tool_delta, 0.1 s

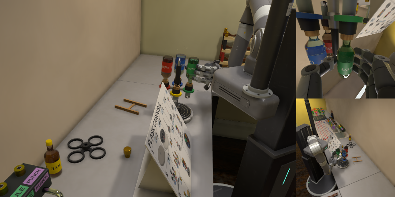R 232 399 1060, -85 -24 -48, 48 2 -87, 42, tips 0 -34 175, 30 31 178, 0 31 178, -30 32 178. Base. Camera 660, 2 47 88, 100 -3 0

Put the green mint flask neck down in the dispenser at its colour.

R510499497500501500485t500537485i500478493m500479494r500478493 B500500500
